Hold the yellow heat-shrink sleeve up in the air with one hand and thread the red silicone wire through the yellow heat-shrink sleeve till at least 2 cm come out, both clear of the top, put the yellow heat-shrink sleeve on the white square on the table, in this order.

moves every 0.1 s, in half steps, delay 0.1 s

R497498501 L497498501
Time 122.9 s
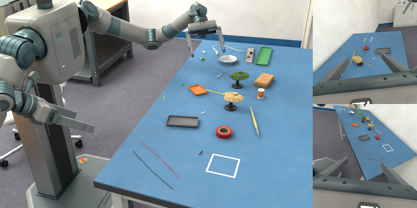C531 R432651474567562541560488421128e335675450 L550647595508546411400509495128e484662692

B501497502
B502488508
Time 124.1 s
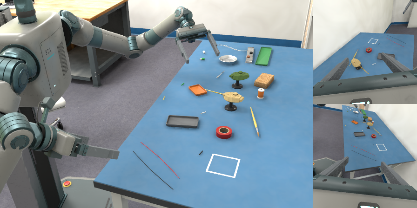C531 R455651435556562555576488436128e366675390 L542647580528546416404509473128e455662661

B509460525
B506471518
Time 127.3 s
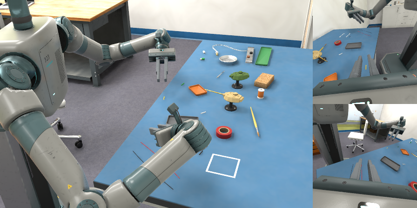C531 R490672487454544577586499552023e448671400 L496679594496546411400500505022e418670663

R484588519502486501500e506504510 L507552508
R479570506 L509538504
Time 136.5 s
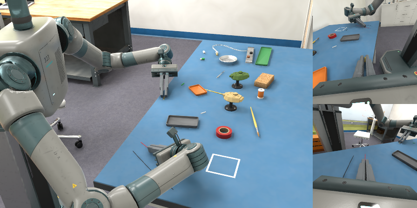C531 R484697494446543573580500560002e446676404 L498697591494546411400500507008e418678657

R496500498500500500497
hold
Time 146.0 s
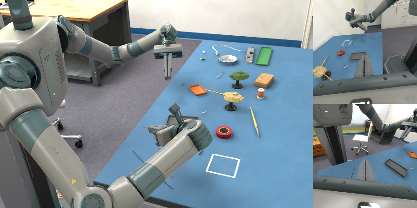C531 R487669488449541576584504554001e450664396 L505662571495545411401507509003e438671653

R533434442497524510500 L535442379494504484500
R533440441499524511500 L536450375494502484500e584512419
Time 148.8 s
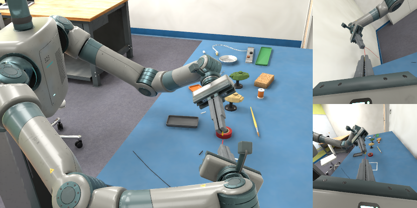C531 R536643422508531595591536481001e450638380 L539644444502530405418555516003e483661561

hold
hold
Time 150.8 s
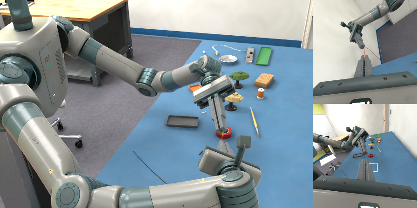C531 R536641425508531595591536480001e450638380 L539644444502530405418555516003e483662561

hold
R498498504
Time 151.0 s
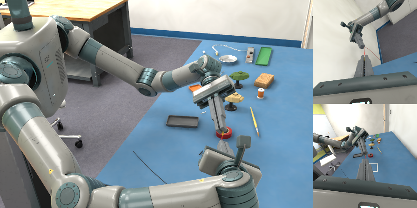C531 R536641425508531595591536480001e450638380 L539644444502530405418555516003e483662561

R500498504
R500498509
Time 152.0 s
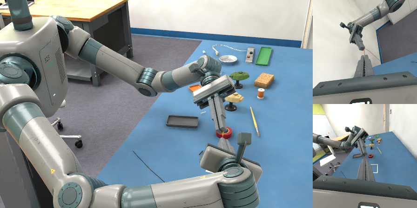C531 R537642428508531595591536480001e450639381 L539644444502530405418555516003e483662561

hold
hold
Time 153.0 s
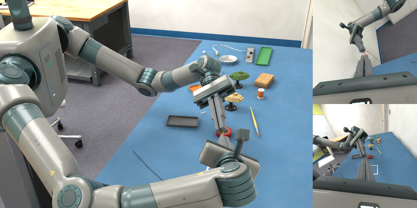C531 R538642433510531594591536479001e449641381 L539644444502530405418555516003e483662561

R502500528501504498500
R503500526
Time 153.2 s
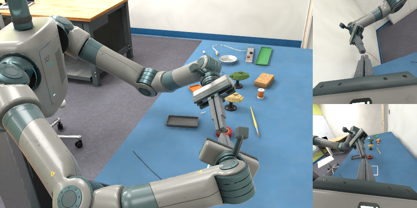C531 R539643435510531594590536478001e449642381 L539644444502530405418555516003e483662561

R503500521
R501498516500502500500
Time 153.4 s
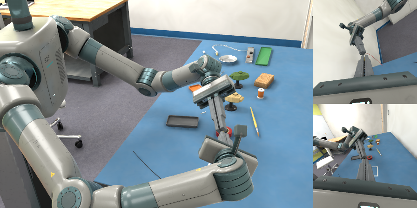C531 R539643437511531594590536477001e449643381 L539644444502530405418555516003e483662561

R499498511
hold
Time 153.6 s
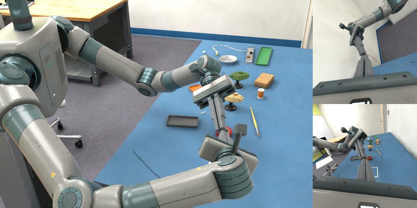C531 R539643438512531594590536477001e449643381 L539644444502530405418555516003e483662561

hold
hold
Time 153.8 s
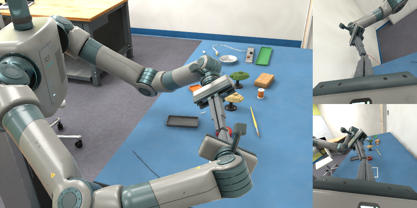C531 R539643439512531594590536476001e449643381 L539644444502530405418555516003e483662561

hold
hold
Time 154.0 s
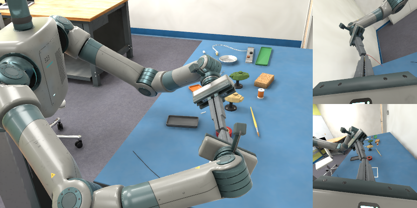C531 R539643439512531594590536476001e449643381 L539644444502530405418555516003e483662561

R500510513499500497500 L501510512503502504500
R502524523496498494500 L505524522505502509500
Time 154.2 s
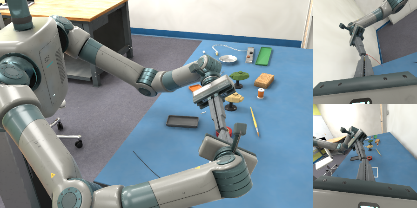C531 R539643439512531594590536476001e449644381 L539644444502530405418555516003e483662561

R506546538493498488500 L508544537507502517500
R509562549492498485500 L512560548510502525500
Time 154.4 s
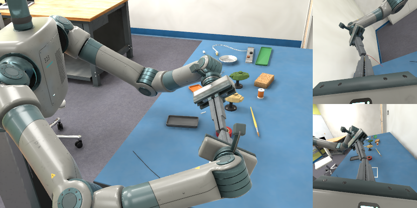C531 R540645440512531594591535476001e449644382 L539646445501532405417554517003e483662562

R510576556489498481500 L514574554512502530500
R511582559489498481500 L515580556514502531500
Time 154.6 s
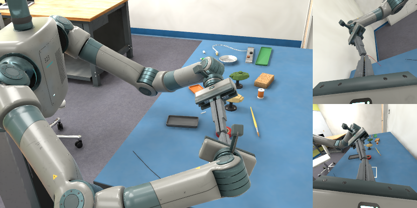C531 R541651445513534593593529476001e449648384 L541652450498535406413546519003e483662564

R509586558489498481500 L516584554514502531500
R510588556489500481500 L516586554514504531500
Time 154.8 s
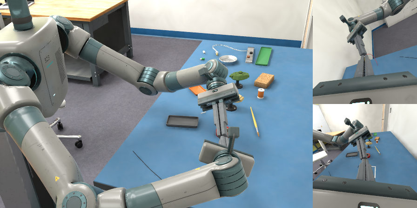C531 R542658449515536592594523476001e449652386 L542659454494538408409536521003e483662566

R509590554489500481500 L515588552514504531500
R509590551488500479500 L512588548514502531500
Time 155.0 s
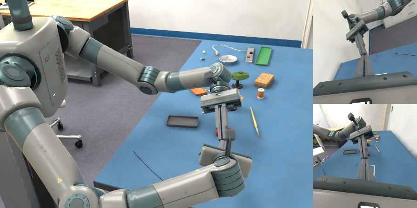C531 R543666454516538591595517476001e448656387 L544667459489541409407527523003e483662566

R508592546487498480500 L512588544514502531500
R507590541489498481500 L511588541515502529500
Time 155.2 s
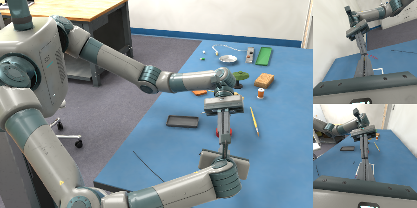C531 R544672457518539590596513475001e448658388 L545672462485542411405520525003e484661566

R506584538490498484500 L509584536512502526500
R504580533493500488500 L507578532511502519500
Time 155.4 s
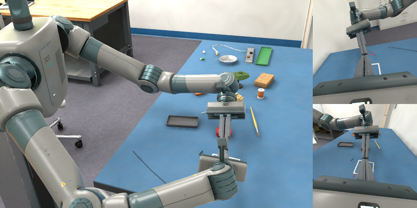C531 R545682461520542589597505476001e447663392 L546682466480545413404508526003e485658564

R505568527495500491500 L505568527505500512500
R503558521 L503554521
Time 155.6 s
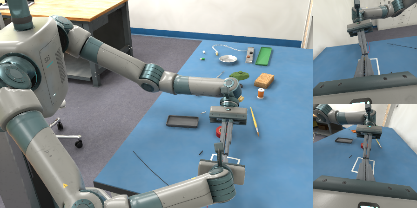C531 R545687463521543588597502476001e447664393 L547687468477545414404503527003e485657563

R502542514 L501544516502500501500
R501530512 L499532511
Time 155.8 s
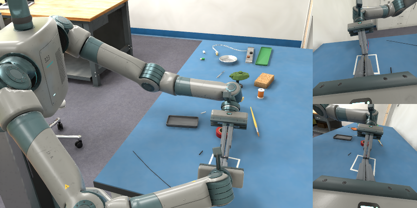C531 R546692465522543588597500476001e447667395 L548692469476546414404500527003e486657562

R498518508
R498508504 L497506505
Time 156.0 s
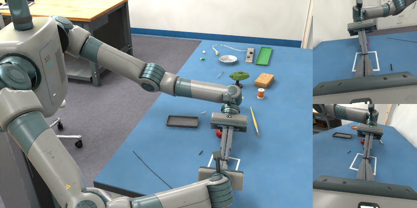C531 R546696466522543588597500476001e447668396 L548696470476546414404500527003e486656561

hold
L496498503
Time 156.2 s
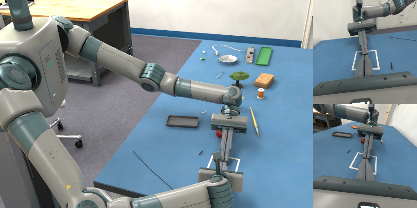C531 R546697467522543588597500476001e447668396 L548697471476546415404500527003e486656561

hold
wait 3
L495496502
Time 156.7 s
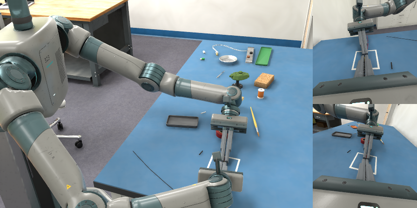C531 R546697467522543588597500476001e447668396 L548697471476546415404500527003e486656561

hold
hold
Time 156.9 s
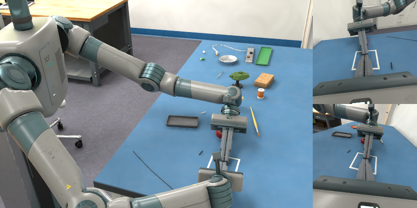C531 R546697467522543588597500476001e447668396 L548697471476546415404500527003e485656561

hold
R499500502498500499515 L496496503500500500513
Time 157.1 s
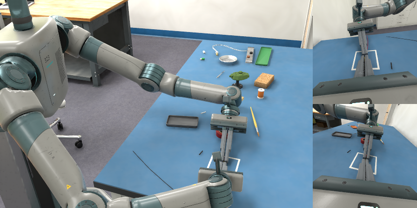C531 R546697467522543588597500476001e447668396 L548697471476546415404500527003e485656561

hold
hold
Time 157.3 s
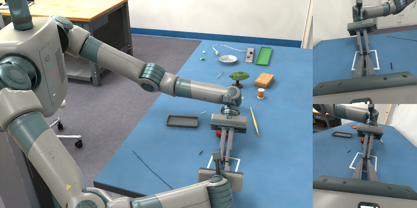C531 R546696466522543588597499476016e447668396 L548697471476546415404500527016e486656561

hold
R499500502499500502500
hold
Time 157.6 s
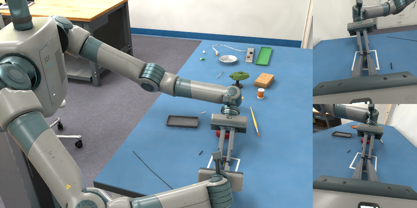C531 R546697466522543588597499476016e447668396 L548697471476546415404500527016e486656561

hold
hold
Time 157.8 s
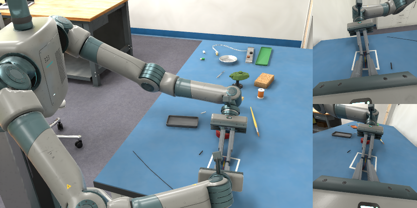C531 R546697466521543588597500476016e447668396 L548697471476546415404500527016e486656561

R496472498500500500524 L497472505500500500524
R496444494 L499442511
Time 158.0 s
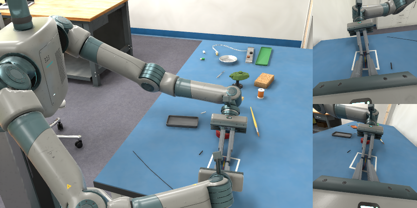C531 R546696466521543588597500476027e447668396 L548696471476546415404500527016e486656561

R494412481 L502414523
R488400470 L505400536e514478540
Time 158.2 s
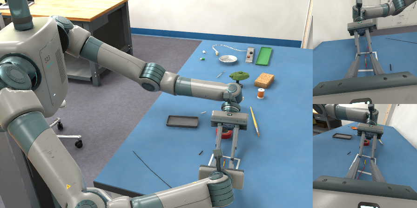C531 R546692466521543588597500476040e447667395 L548692471476547415404500527040e486656562

R486406460 L506406543
R486422460 L508422544
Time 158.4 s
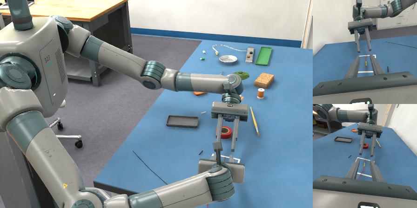C531 R545682462522543588597500476040e446662390 L549682475476547415404500527040e487655568

R491450473 L504450533
R495474487500500500500
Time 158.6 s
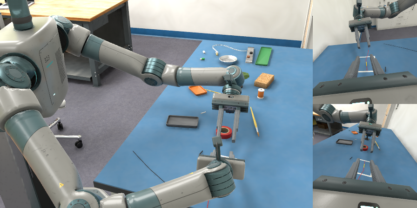C531 R544677459522543588597500476040e446660389 L550677478476547415404500527040e488654570

R497490496
hold
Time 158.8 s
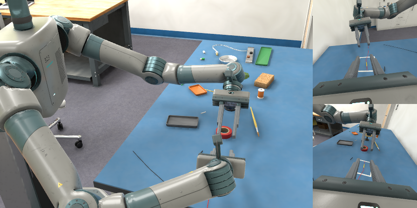C531 R544676458522543588597500476040e446659388 L550676479476547415404500527040e488653571

hold
hold
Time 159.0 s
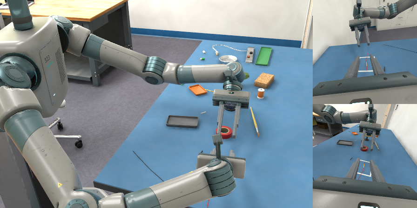C531 R544675458522543588597500476040e446659388 L550676479476546415404500527040e489653571

hold
hold
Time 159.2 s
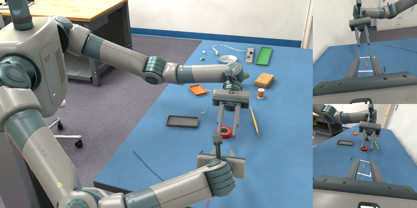C531 R544675458522543588597500476040e446659388 L550675479476546415404500527040e489653571

hold
hold
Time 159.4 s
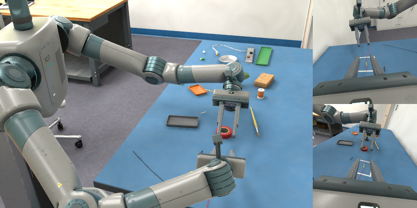C531 R544675458522543588597500476040e446659388 L550676479476546415404500527040e488653571

hold
hold
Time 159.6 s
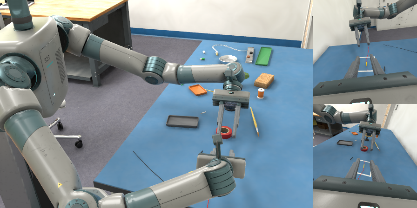C531 R544675458522543588597500476040e446659388 L550676479476546415404500527040e488653571

done
